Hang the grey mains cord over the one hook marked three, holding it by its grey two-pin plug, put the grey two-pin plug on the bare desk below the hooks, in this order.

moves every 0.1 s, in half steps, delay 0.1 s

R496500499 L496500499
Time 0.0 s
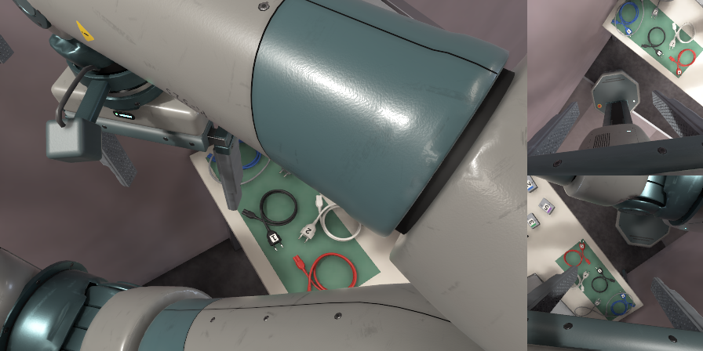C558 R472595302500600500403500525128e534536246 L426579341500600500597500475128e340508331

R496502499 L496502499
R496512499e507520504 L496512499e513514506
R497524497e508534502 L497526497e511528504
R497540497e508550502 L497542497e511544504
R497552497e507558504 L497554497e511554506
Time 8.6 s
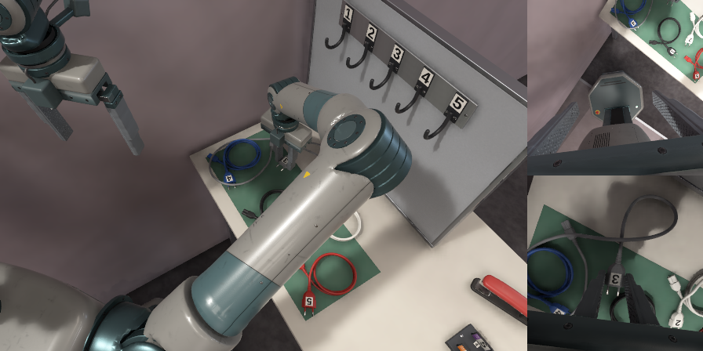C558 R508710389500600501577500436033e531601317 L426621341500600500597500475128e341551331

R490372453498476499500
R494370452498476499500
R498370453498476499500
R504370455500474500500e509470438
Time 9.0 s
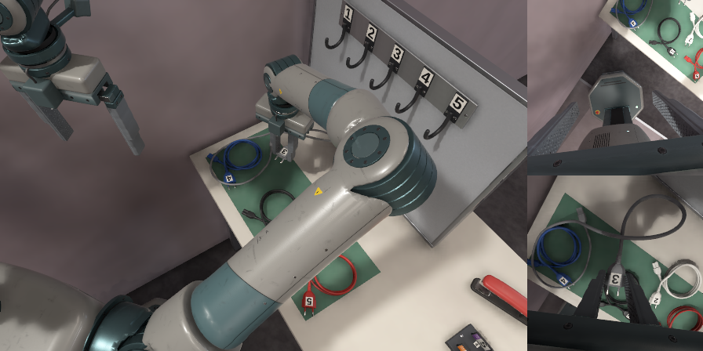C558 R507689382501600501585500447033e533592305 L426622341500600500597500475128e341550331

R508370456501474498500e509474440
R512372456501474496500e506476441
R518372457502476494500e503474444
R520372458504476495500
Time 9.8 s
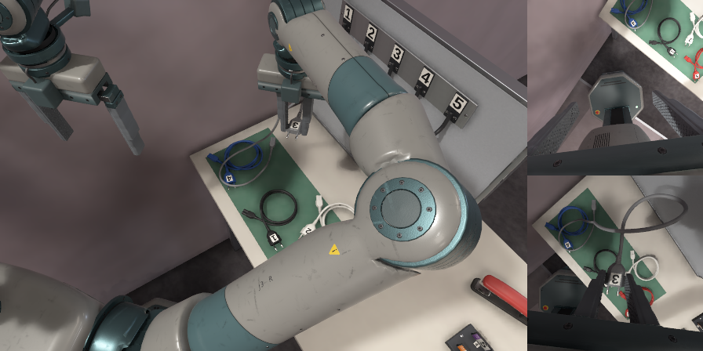C558 R513646368503600504597498474033e534581283 L426622341500600500597500475128e341551331

R551386472505482491500e500492473
R542420480504488495500e500498485
R523458488e499498496
Re499500504
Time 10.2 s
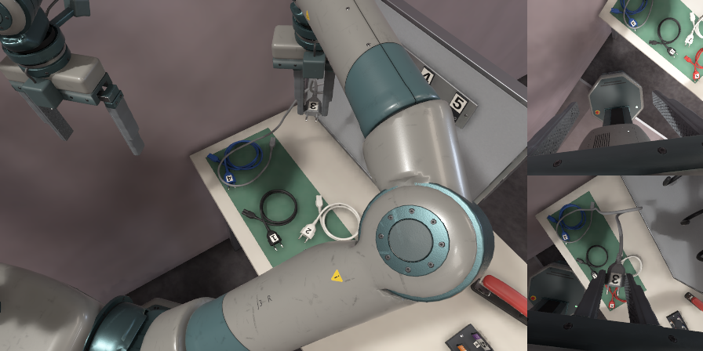C558 R520627363506600508599495485033e534579277 L426621341500600500597500475128e341551331

hold
R496498499501500498500
hold
hold
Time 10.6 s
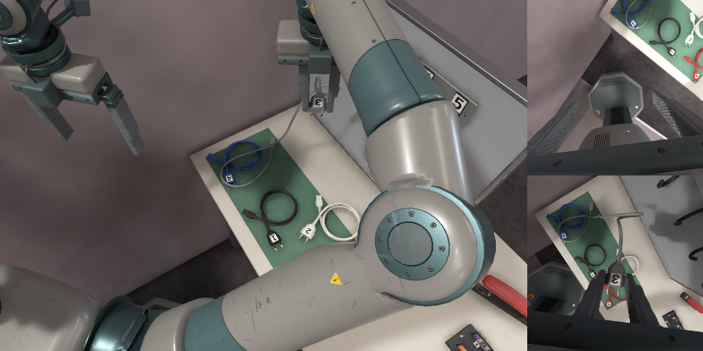C558 R522626363506599508599495487033e533579276 L426622341500600500597500475128e341551331

hold
hold
R496498499
hold
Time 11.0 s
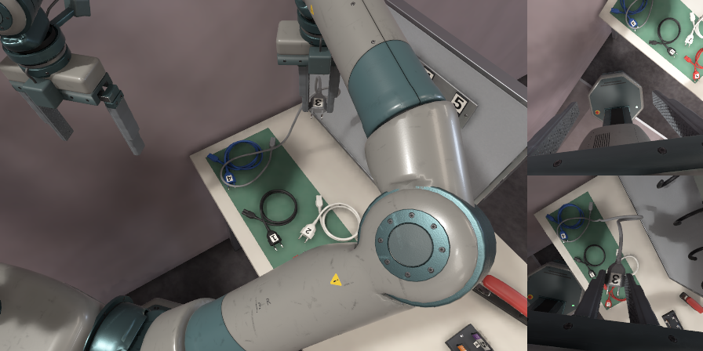C558 R522626363507599508599494487033e533578276 L426622341500600500597500475128e341551331

hold
hold
hold
hold
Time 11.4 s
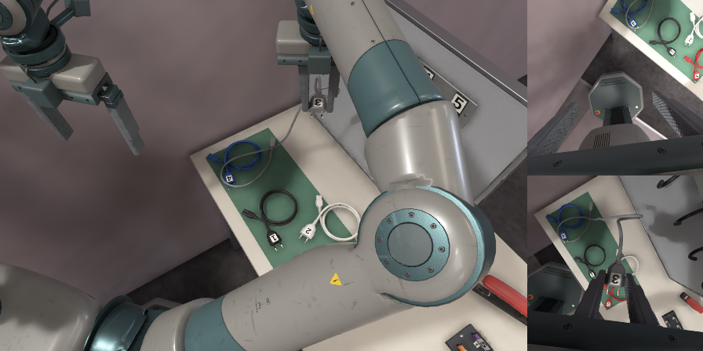C558 R522626363507599508599494486033e533578276 L426622341500600500597500475128e341551331

hold
hold
hold
R538498512499486497500
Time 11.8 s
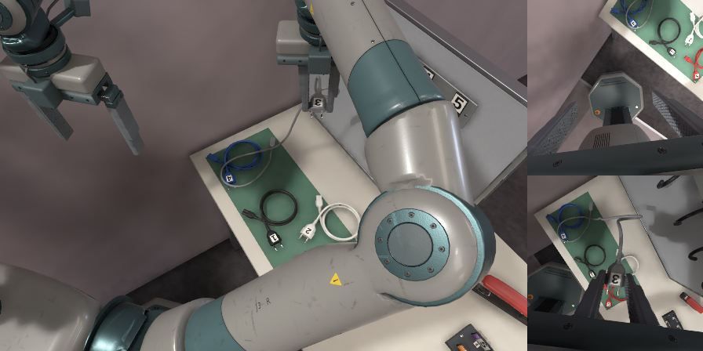C558 R521626363507599508599494486033e533578276 L426622341500600500597500475128e341551331

R580498525499472497500
R614500536497460497500
R623502537497460497500e521540546
R614502532499470496500
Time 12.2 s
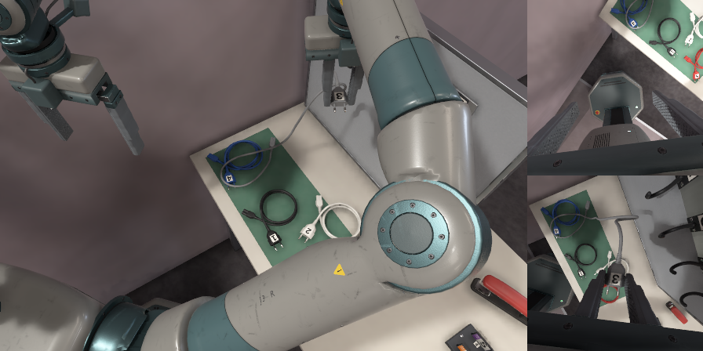C558 R534626367506600508600494502033e535581279 L426622341500600500597500475128e341551331

R601502526
R592502514501494496500
R585502502
R579502483
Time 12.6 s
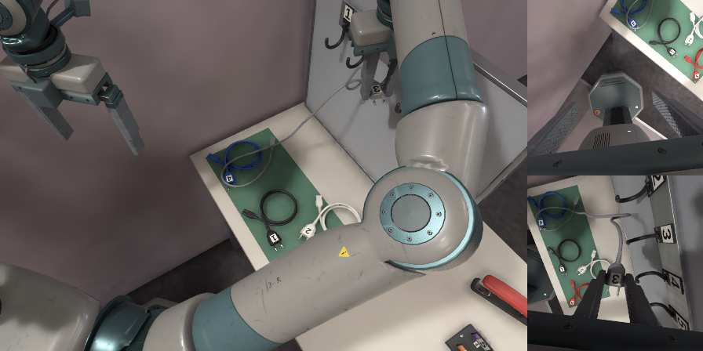C558 R552627372506600508599493512033e537586285 L426622341500600500597500475128e340551331

R570504464
R557504447
R545502439
R526500452
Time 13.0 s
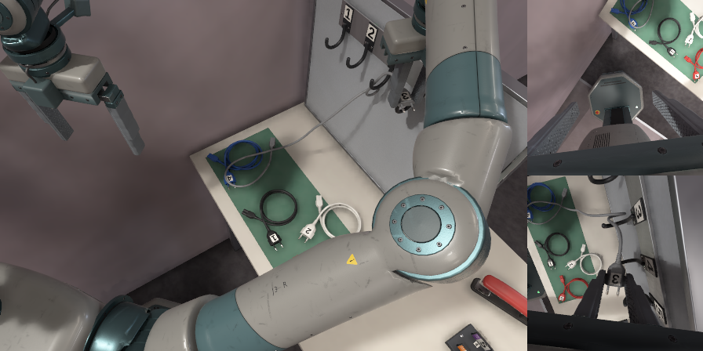C558 R564628366507599508599492512033e540588283 L426622341500600500597500475128e340551331

hold
hold
hold
hold
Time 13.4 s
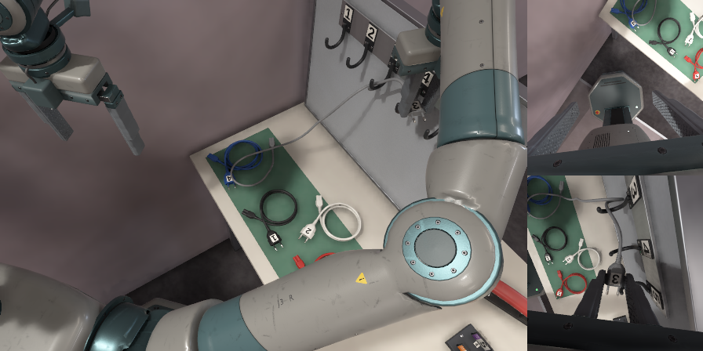C558 R567628362507599508599492512033e542590278 L426622341500600500597500475128e340551331

hold
hold
Re505510510
R495496494
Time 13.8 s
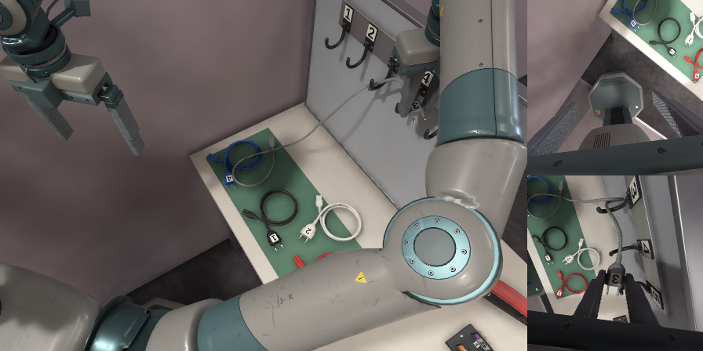C558 R567628361507599508599492512033e542590278 L426622341500600500597500475128e340551331

hold
hold
hold
hold
hold
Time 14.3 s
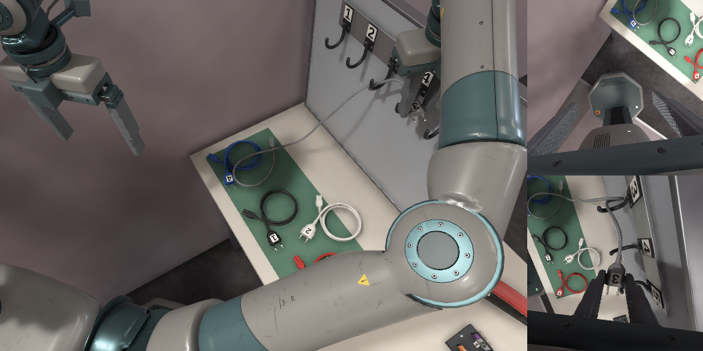C558 R567628361507599508599492512033e543590278 L426622341500600500597500475128e340550331

hold
hold
hold
hold
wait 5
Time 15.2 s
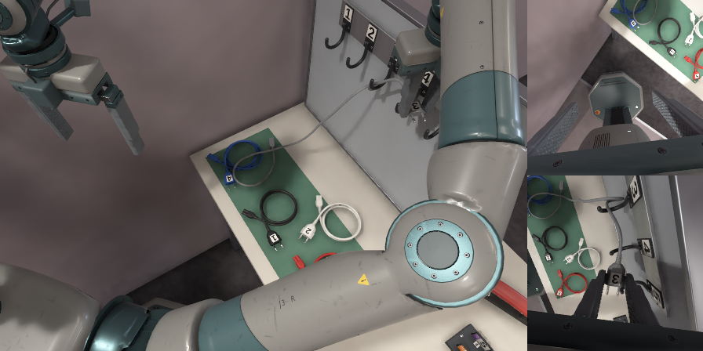C558 R566628361507599508599492512033e543590278 L426622341500600500597500475128e340550331

R476502482
R456510465502500501500
R442530450
R444550445
R454572441501500503500
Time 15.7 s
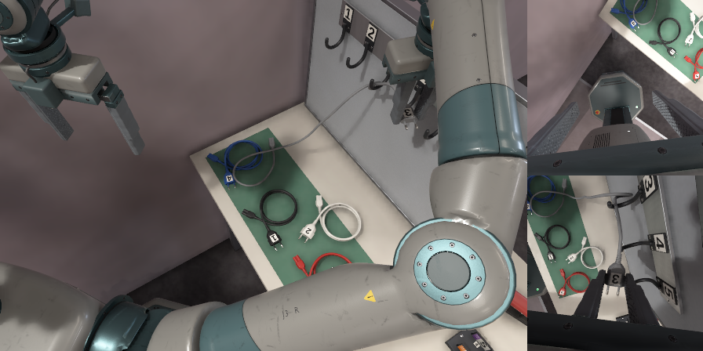C558 R562629357507599509599492512033e544592271 L426622341500600500597500475128e340550331

R463586438503498503500e544574434
R473592426507496504500e551602418
R479592414511492504500e555630406
R484592405515492505500
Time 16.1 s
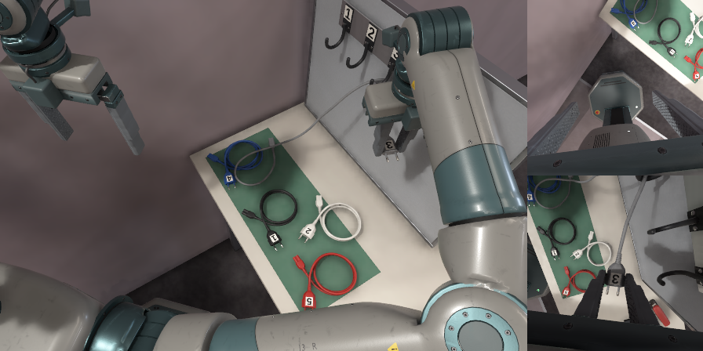C558 R555643347507599511599492513033e551602259 L426622342500600500597500475128e340551331

R486586405516492503500
R490562434510494503500
R492532466504496501500
hold
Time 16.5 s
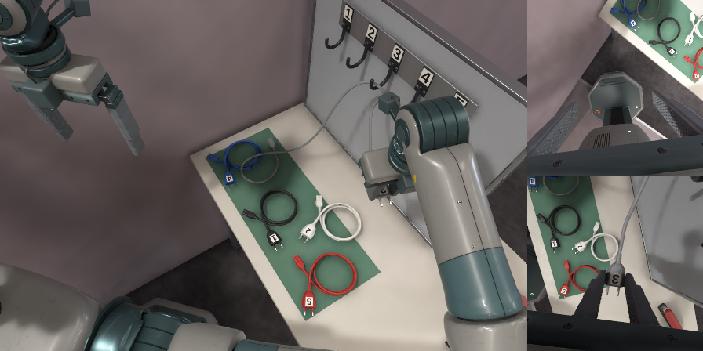C558 R553657332504598521598492516033e559629243 L427621341500600500597500475128e340551331

hold
hold
hold
hold
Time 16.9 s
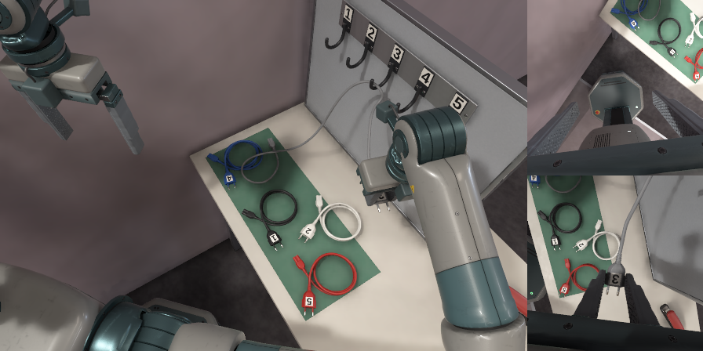C558 R553659332504598521598492517033e559630242 L426622342500600500597500475128e340551331

R497498497
hold
hold
hold
